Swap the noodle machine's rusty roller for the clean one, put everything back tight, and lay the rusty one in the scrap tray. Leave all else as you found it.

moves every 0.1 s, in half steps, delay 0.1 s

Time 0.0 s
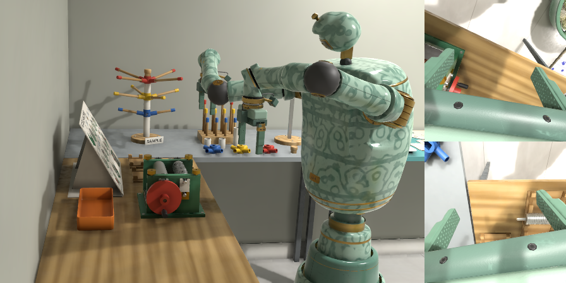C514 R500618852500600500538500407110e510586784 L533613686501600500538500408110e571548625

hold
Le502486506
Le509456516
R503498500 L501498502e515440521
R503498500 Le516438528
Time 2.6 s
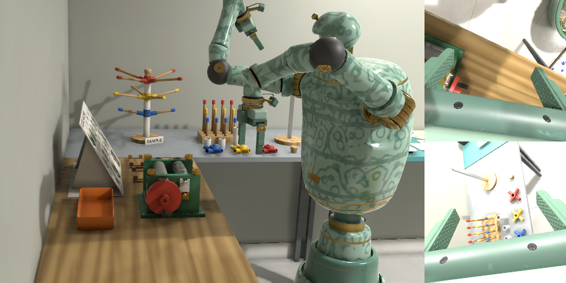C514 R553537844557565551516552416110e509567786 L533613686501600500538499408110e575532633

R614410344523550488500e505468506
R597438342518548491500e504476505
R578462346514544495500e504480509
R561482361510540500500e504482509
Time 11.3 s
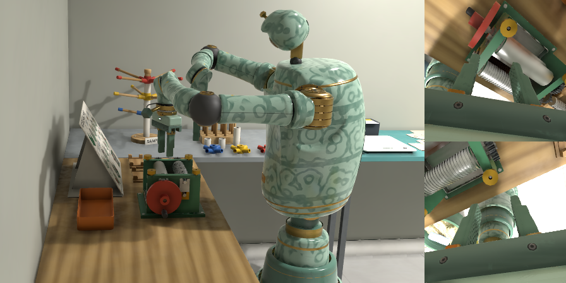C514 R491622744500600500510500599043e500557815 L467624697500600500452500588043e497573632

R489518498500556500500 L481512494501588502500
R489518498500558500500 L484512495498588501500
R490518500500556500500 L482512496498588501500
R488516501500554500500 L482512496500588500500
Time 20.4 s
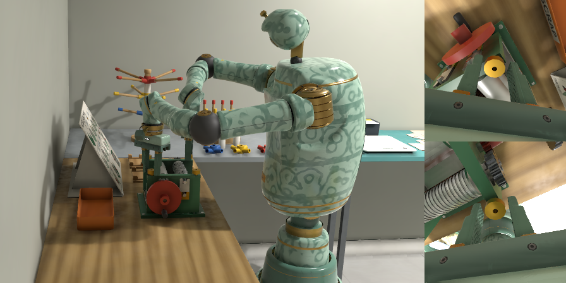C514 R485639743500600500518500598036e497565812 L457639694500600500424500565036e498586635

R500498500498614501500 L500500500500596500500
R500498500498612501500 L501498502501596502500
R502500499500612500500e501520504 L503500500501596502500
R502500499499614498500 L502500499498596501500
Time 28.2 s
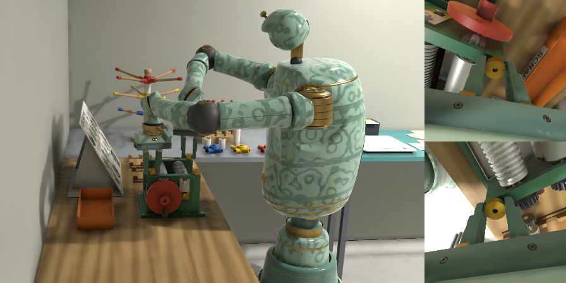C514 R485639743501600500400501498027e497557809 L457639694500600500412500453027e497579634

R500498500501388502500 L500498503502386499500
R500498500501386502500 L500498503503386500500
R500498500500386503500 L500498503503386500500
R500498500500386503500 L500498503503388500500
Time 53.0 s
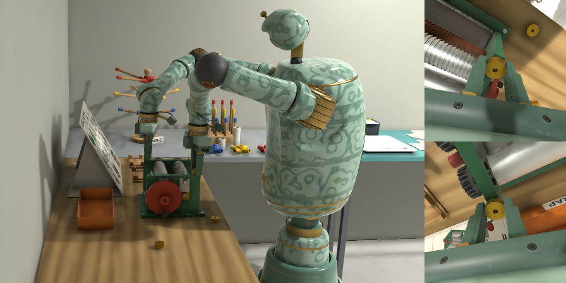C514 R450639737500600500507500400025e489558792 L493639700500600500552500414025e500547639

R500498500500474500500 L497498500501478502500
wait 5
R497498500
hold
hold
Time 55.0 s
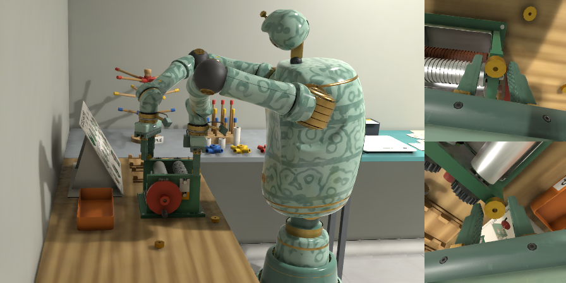C514 R449639737500600500453500412036e489559792 L492639700500600500496500400036e499551636

R500498500499614498500 L502498499498614501500
R500498500499612498500 L502500499500612500500
R502500499500612500500 L503500500500612500500
R503500500500614500500 L501500502498612501500
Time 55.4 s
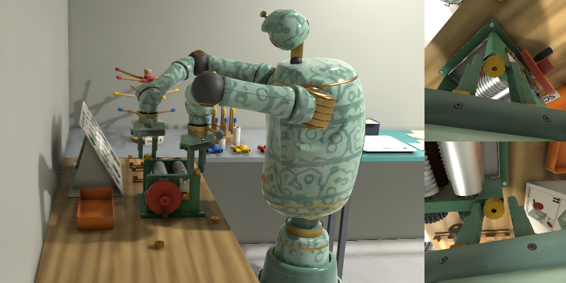C514 R449639737500600500403500476036e489560792 L492639700500600500423500437036e498559633

R503498500498614501500 L500500500498614501500
R501498502498614501500 L500500500498614501500
R500498500500614500500 L502500499498614501500
R500500500500614500500 L503500500498614501500
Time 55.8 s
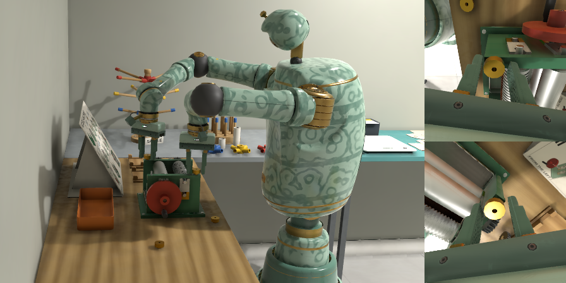C514 R449639737500600500417500556036e489562794 L492639700500600500401500515036e498566630

R502500499500612500500 L500500500500612500500e501540492
R502498499497612500500 L500498500500612500500
R500498500498614501500 L502498499498614501500
R501500502500614500500 L503500500498614501500
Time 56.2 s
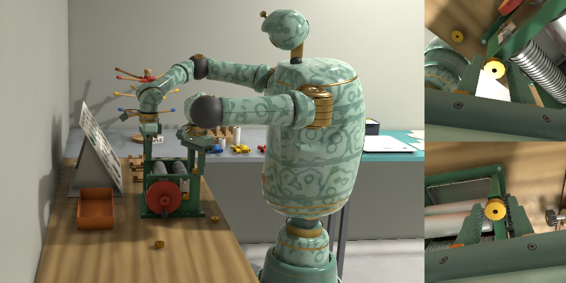C514 R449639737500600500485500599036e489564794 L492639700500600500444500583036e498574629

R503500500499614498500 L501500502500614500500
R502498499499614498500 L500500500500612500500
R500498500500612500500e500504500 L502500499498612501500e506540498
R500500500500614500500 L503500500498614501500
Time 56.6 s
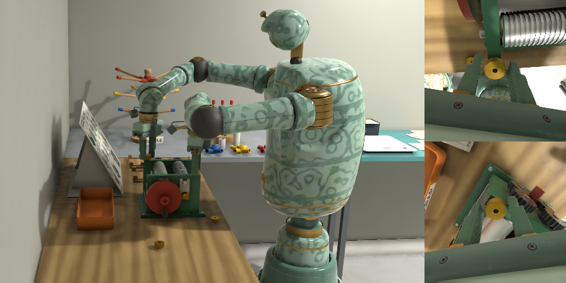C514 R449639737500600500564500577036e489567795 L492639700500600500524500597036e499580628

R502500499500604500478 L501500502500604500478
R501500502500552500500 L500500500500552500500
R498498501500492500500 L500498500501492502500
R500498500500440500500 L500498500501438502500
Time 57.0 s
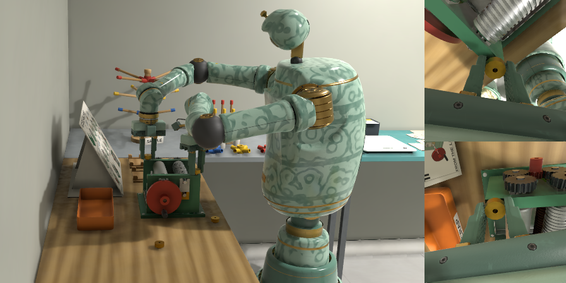C514 R450639737500600500594500534026e489568795 L492639700500600500571500571027e500587629

R500498500500404500500 L500498500500404500500
R500498500500388500500 L500498500502390499500
R500498500501384502500 L500498500502386499500
R500498500501386502500 L500498500502386499500
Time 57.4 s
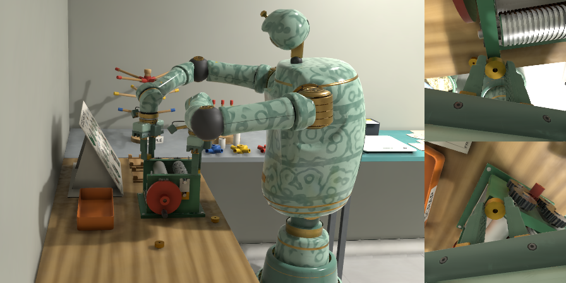C514 R450639737500600500552500586026e489566795 L492639700500600500510500600027e499581628

R500498500501386502500 L500498500502386499500e497472502
R500498500501386502500 L500498500500386500500
R500498500501386502500 L501498502500386500500
R500498500501386502500 L501498502500388500500
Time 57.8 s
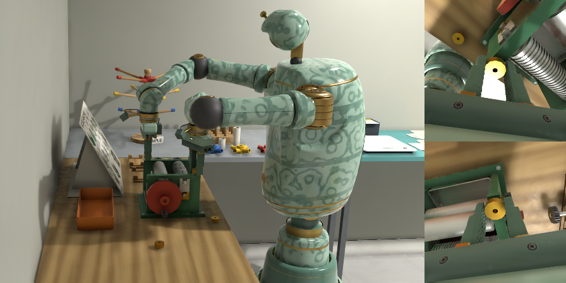C514 R450639737500600500471500596026e489564794 L492639700500600500432500574026e498574629

R500498500501386502500 L501498502501388502500
R500498500501386502500 L501498502503386500500
R500498500501388502500 L501498502503386500500
R500498500501388502500 L500498503500388500500
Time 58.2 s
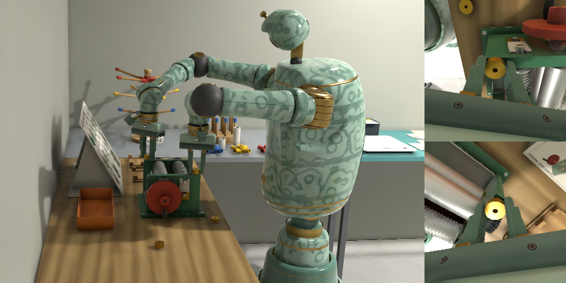C514 R450639737500600500409500543026e489562794 L492639700500600500400500499026e498566630

R500498500501386502500 L500498503500388500500
R500498500501386502500 L500498503502388499500e503468510
R500498500501386502500 L498498501503386500500
R500498500501386502500 L498498501503386500500
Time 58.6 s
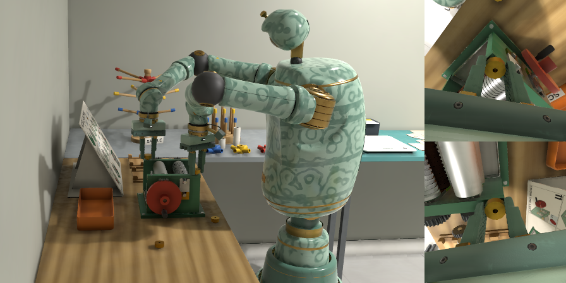C514 R450639737500600500408500462026e489560793 L493639700500600500433500426026e498559633

R500498500500386500500 L498498501500386500500
R500498500500386500500 L498498501500386500500
R500498500500388500500 L498498501503386500500
R500498500501388502500 L498498501503386500500
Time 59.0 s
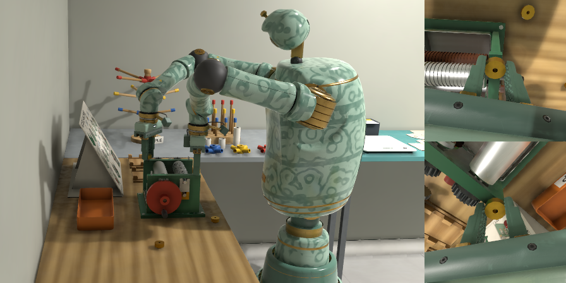C514 R450639737500600500466500406026e489559792 L493639700500600500510500401026e499551637

R500498500501394502500 L498498501501394502500
R500498500500432500500 L498498501500434500500
R500498500500474500500 L498498501500476500500
L500498500501496502500
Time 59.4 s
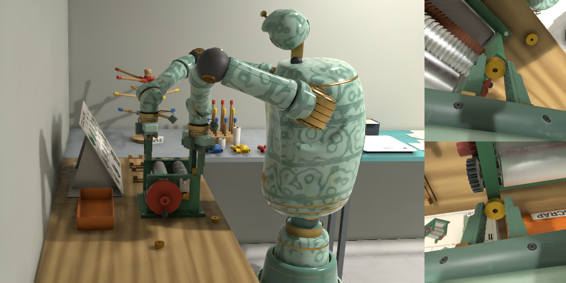C514 R450639737500600500526500404026e490558792 L493639700500600500565500424026e501544641

hold
hold
R500498500500514500510 L500498500500514500510
R500498500500534500500 L500498500500534500500
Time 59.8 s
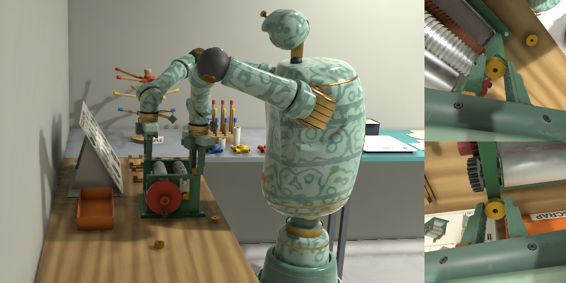C514 R450639737500600500526500403026e490558792 L493639700500600500565500424029e501544641

R500498500500566500500 L500498500500566500500
R502500499500596500500 L500500500500596503500
R501500502500610500500 L500500500500610503500e491546477
R501500502500614500500 L502500499500614500500
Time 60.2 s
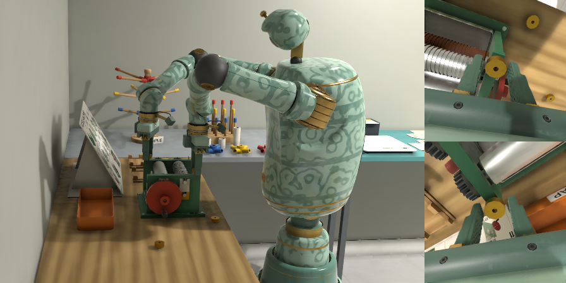C514 R449639737500600500472500404036e489559792 L492639700499600500516500401036e500548638

R500498500497614500500 L502500499499614498500
R502498499497614500500 L500500500498614501500
R503500500500612500500e500500500 L501500502498612501500
R503500500500614500500 L503500500498612501500
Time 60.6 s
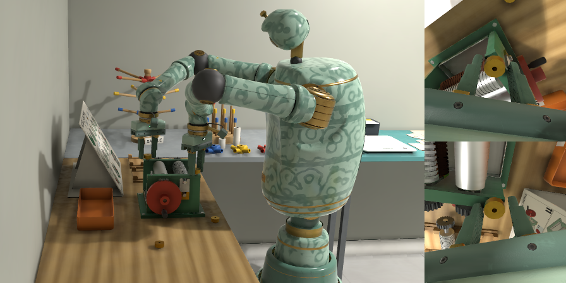C514 R449639737500600500410500457036e489560793 L492639700500600500437500422036e498557633

R500498500500614500500 L502500499500612500500
R500498500499614498500 L500498500500614500500
R500500500498614501500 L500498500498614501500
R500500500498614501500 L501500502498614501500
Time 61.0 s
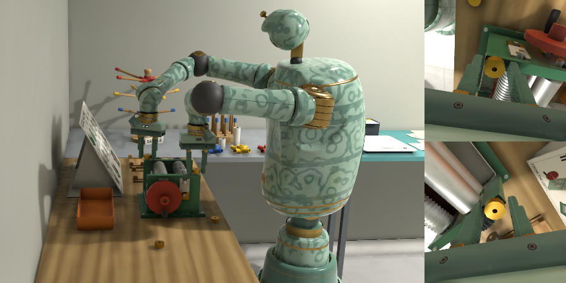C514 R449639737500600500407500538036e489561793 L492639700500600500400500494036e498565631

R502498499500612500500 L503500500498612501500
R503498500499612498500 L502500499500612500500
R502500499500612500500 L500500500500612500500
R500500500500614500500 L500500500498612501500
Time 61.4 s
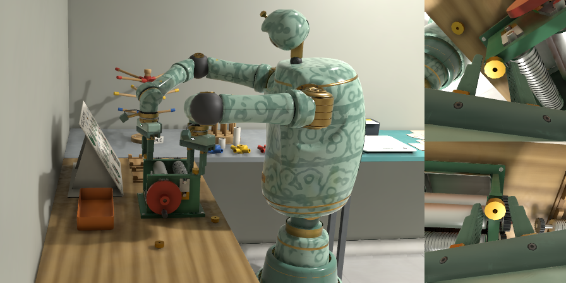C514 R449639737500600500465500594036e489563794 L492639700500600500428500570036e498571629

R500500500500614500500 L501500502500614503500e503542498
R500498500498614501500 L503500500500614500500
R501498502500614500500 L502500499500614500500
R503498500499614498500 L500498500498614501500
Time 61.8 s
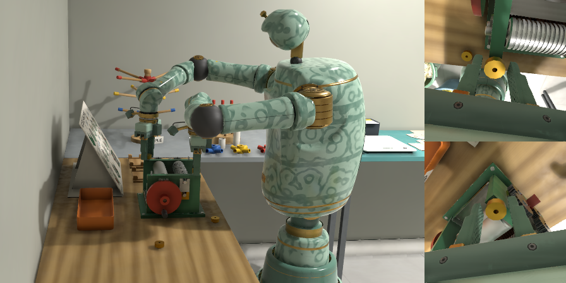C514 R449639737499600500546500589036e489565794 L492639700500600500504500600036e498580628

R500500500499614498500 L500500500498614501500
R500500500500604500478 L502500499500604500478
R500500500500558500500 L502500499500558500500
R499498498500502503500 L502498499500502500500
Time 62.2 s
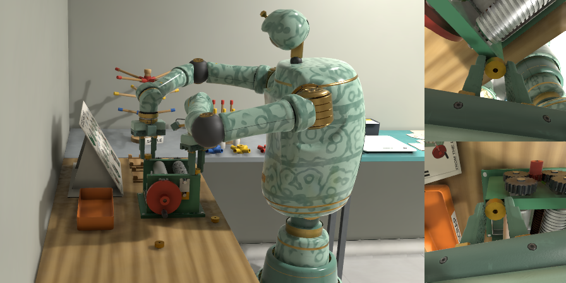C514 R449639737500600500595500532027e489568795 L492639700500600500572500570027e499586628

R499498498500452503500 L500498500500448500500
R499498498500418500500 L500498500500410500500e496478498
R499498498500404500500 L500498500500394500500
R500498497500400503500 L500498500500392500500
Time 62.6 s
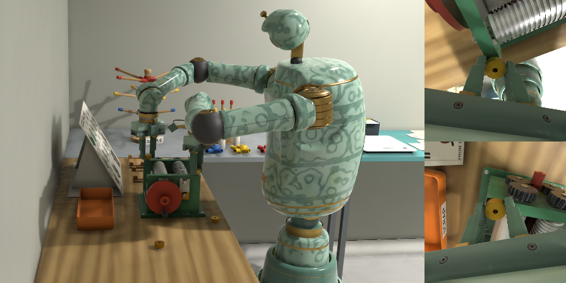C514 R449639737500600500576500565027e489567795 L492639700500600500536500593027e499584628

R502498499501400502500 L500498500501394502500
R502498499500402500500 L500498500501394502500
R502498499500400500500 L500498500502392499500
R502498499500400500500 L501498502502392499500
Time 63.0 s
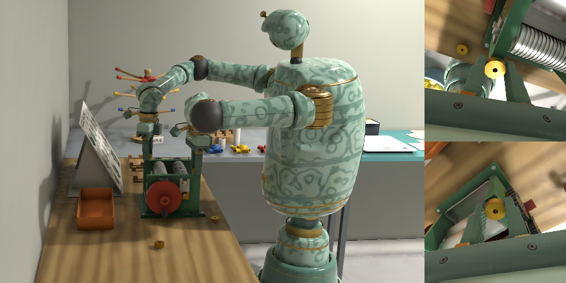C514 R449639737500600500513500599027e489565795 L492639700500600500459500591027e498577629

R502498499500402500500 L501498502501392502500
R502498499501402502500 L501498502501392502500
R503498500501402502500 L501498502503394500500e501474504
R501498502501402502500 L501498502503394500500
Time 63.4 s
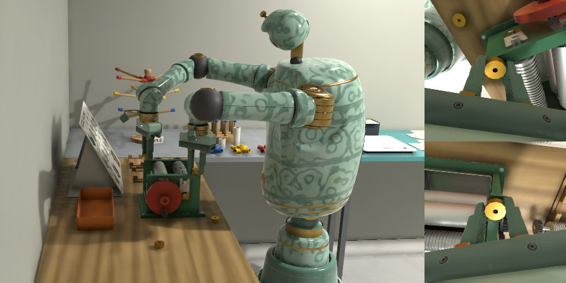C514 R449639737500600500444500583027e489563794 L492639700500600500406500535027e498569630

R501498502501402502500 L501498502501394502500
R501498502501402502500 L501498502500392500500
R501498502501402502500 L501498502500392500500
R501498502501402502500 L500498500500392500500
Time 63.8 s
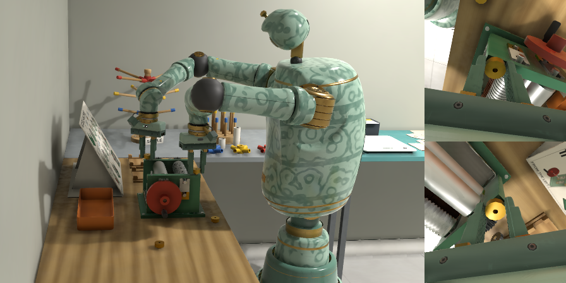C514 R450639737500600499403500525027e489562793 L492639700500600500409500458027e498563631

R501498502501402502500 L500498500503394500500
R500498503501402502500 L500498500503394500500
R500498503501402502500 L500498500502394499500
R500498503502406503500 L500498500502396499500
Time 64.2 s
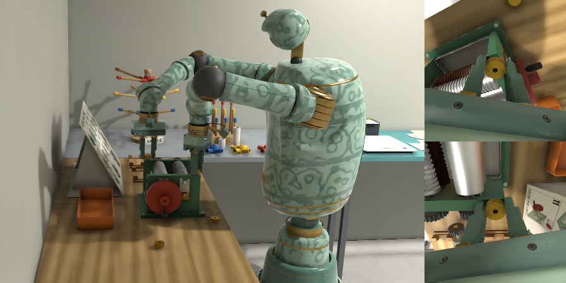C514 R450639737501600500411501455027e489560793 L493639700500600500465500406027e499555634

R500496503501426502500 L500496500500420500500
R498494501501450502500 L500494500500448500500
R498492501500470503500 L500492500500470500500
R498490501500482503500 L500488500500482500500
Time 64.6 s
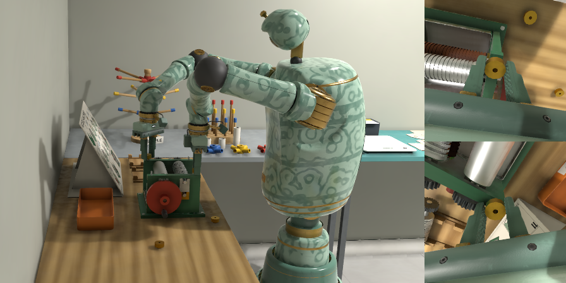C514 R450639737500600500442500419027e489559792 L493639700500600500516500401027e499549637

hold
hold
hold
hold
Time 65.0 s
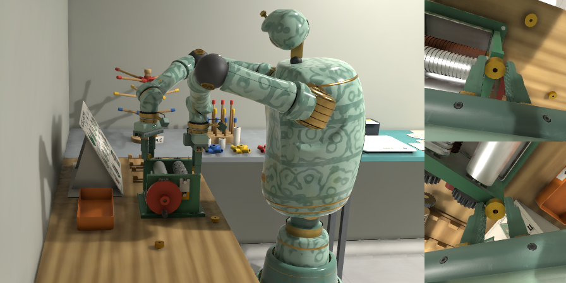C514 R450639737500600500447500415027e489559792 L492638700500600500522500402027e500548637

R498494501
R498498501
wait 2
R498498501500510500510
R498498501500524500509
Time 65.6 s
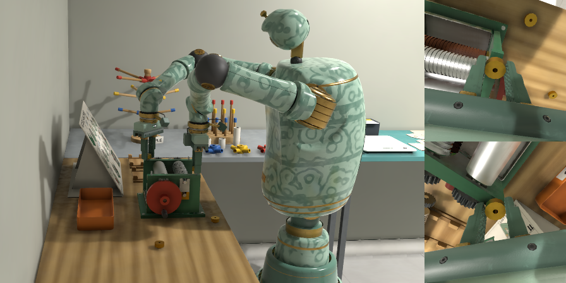C514 R450639737500600500446500416027e489559792 L492638700500600500521500402027e500548637

R498500501498554501500
R500500500498584501500
R503500500500600500500e500498500
R503498500500602500500
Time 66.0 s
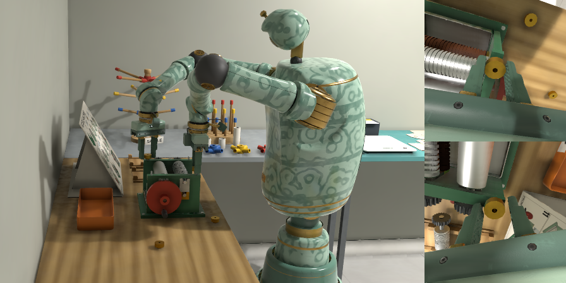C514 R449639737500600500414500449036e489560793 L492638700500600500521500402027e500548637

R502498499500600500500
R500498500500600500500
R500500500500602500500
R500500500498592501478
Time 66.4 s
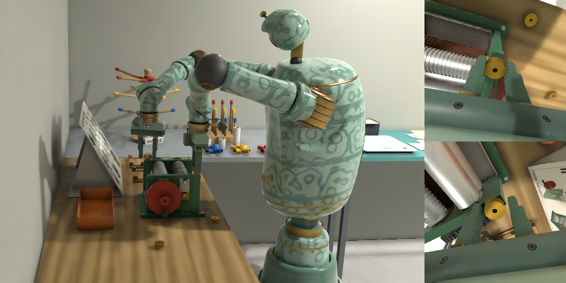C514 R449639737500600500402500520036e489560793 L492638700500600500521500402027e500548637

R500498500498546501500
R500498500500490500500
R500498500500438500500
R501498502501404502500
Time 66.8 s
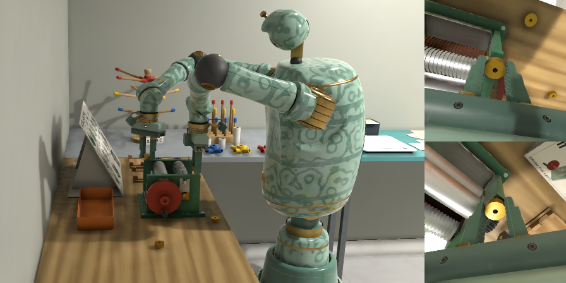C514 R450639737500600500408500538027e489561793 L492638700500600500521500402027e500548637

R501498502501388502500
R500498500501386502500
R500498500502388499500
R501498502502392499500
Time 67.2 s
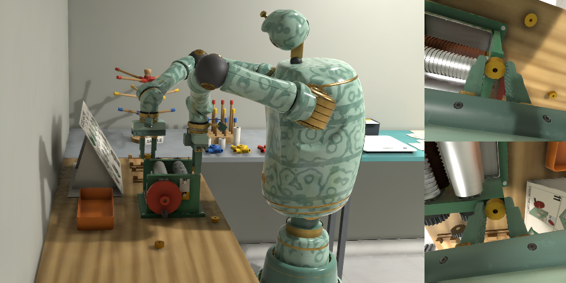C514 R450639737500600500408500460027e489560793 L492638700500600500521500402027e500548637

R500496500500416500500
R500494500501448502500
R500492500501470502500
R500492500500482500500
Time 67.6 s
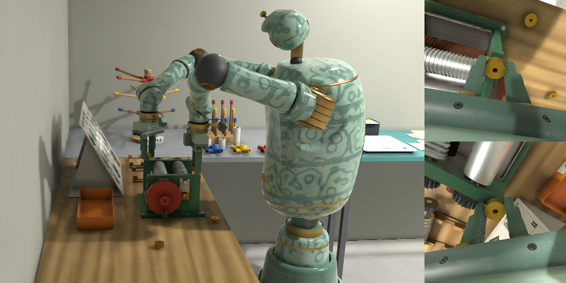C514 R450638737500600500442500419027e489559792 L492638700500600500521500402027e500548637

R500494500500492500500
hold
hold
R500484500 L500492500
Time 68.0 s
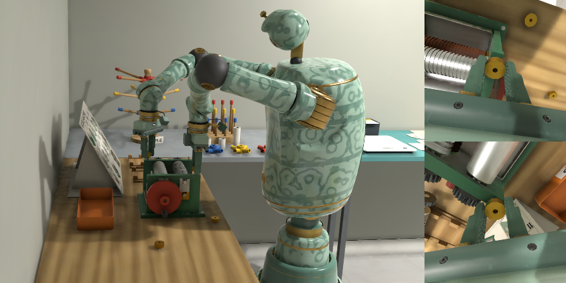C514 R450638737500600500446500416027e490558792 L492638700500600500521500402027e500548637

R501470502500502500500 L501484502
R504466505500518500500 L502478499
R509472508500540500500 L502478499
R512482513500562500500 L502482493500502500500
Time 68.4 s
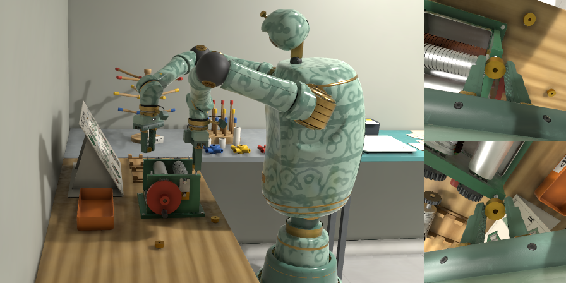C514 R450632738500600500439500421027e490555793 L492634700500600500521500402027e501546637

R514488519500580500500 L504486485500506500500
R515496521500588500500 L504494475500512500500
R515500521497590500500 L504502465500516500500
R515504521497592500500 L507514452500518500500
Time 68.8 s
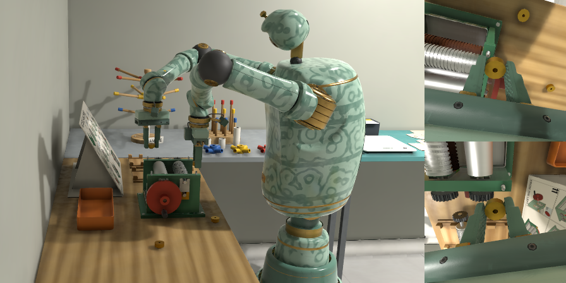C514 R453631742500600500405500468027e492554797 L493632696500600500515500401027e502545633

R515506521500592500500 L508520447500522500500
R514508519502592499500 L508524444500524500500
R514508519500592500500 L508528444498524501500
R515510521500592500500 L508532444498522501500e515534447
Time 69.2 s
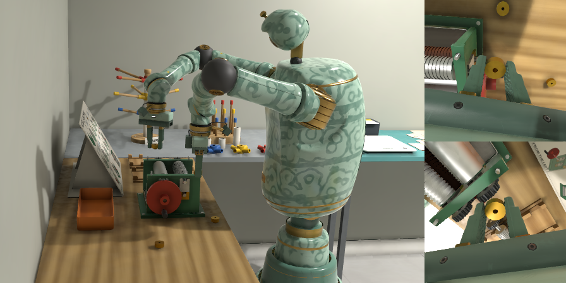C514 R455632746500600500406500535027e494556803 L494637685500600501499501400027e504549622

R517514523500592500500 L507532445497522500500
R515516521499592498500 L507532445499522498500
R515516521500592500500 L508534447500524500500
R514516519500592500500 L508534447500522500500
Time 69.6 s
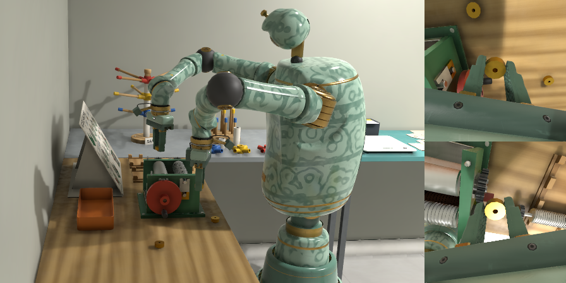C514 R459635751500600500449500586027e496559808 L496644673500600500482500402027e508556611

R515518521500592500500e511516524 L508536447498522501500
R515520521500592500500e510512520 L508538450498522501500
R515522521500592500500 L506538451498522501500
R515524521500592500500 L506538451500520500500
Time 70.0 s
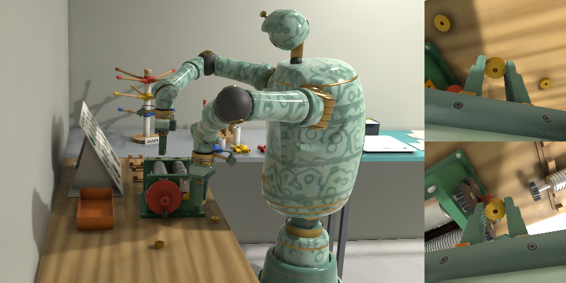C514 R461639755500600500514500599027e498562813 L497652662500600500466500406027e514563601

R515530521500594500500 L508540450500520500500
R513532521500592500500 L507540452500520500500
R515538521499592498500 L506542454498520501500e537546466
R515544521498590501500 L505544459498518501500
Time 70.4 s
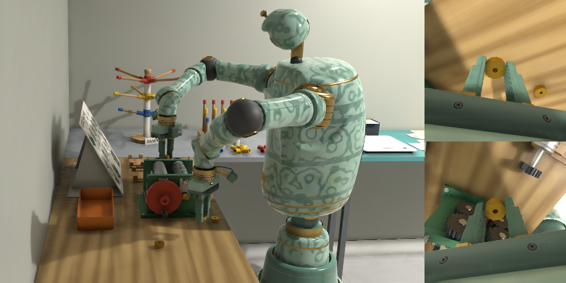C514 R464646759500600500573500568027e500568817 L499661652500600500452500412027e520569594

R513554518498582501500 L506542464500514500500
R511572514500560500500 L504536472500510500500
R506584508500538500500e498546494 L503530480500508500500
R502582503500518500500e496544488 L503524490
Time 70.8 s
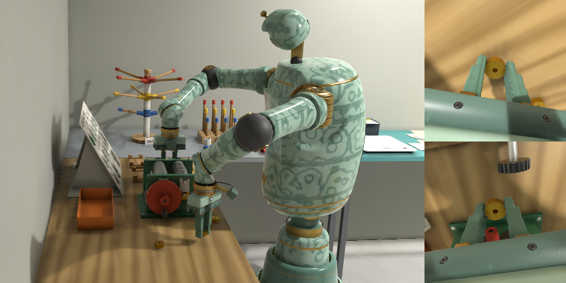C514 R467660763500600500597500523027e502577820 L500670645500600500443500418027e526577589

R501570502e496536488 L499516496
R501548502 L500510500
R503530500 L503510500
R500514500 L501510502
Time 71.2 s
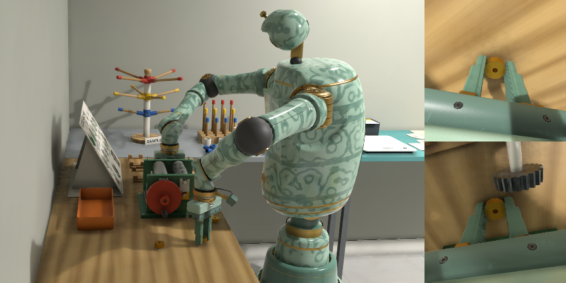C514 R467673763500600500598500518027e501585818 L500674644500600500442500418027e526579589

R500508500500502500516 L500508500498500501516
hold
hold
hold
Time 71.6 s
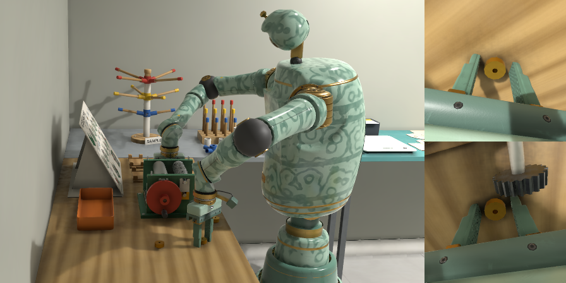C514 R467675763500600500599500517043e501586817 L500675644500600500442500418043e526580590

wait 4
R503500500
hold
hold
hold
R502476499 L502476499
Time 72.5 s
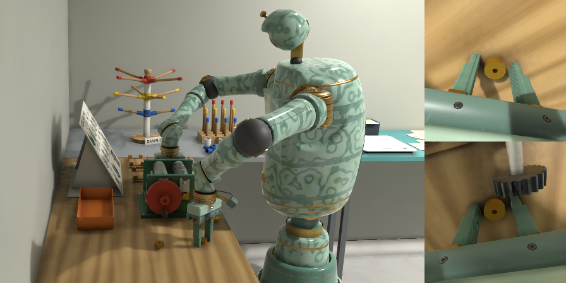C514 R467675763500600500599500517043e501586817 L500675644500600500442500418043e526580590

R502450499 L501452502500500500489
R500422497498496501500 L495438516500494500500
R502408493500488500489 L487436532502488499500
R499400486500470500500 L476432552502478499500
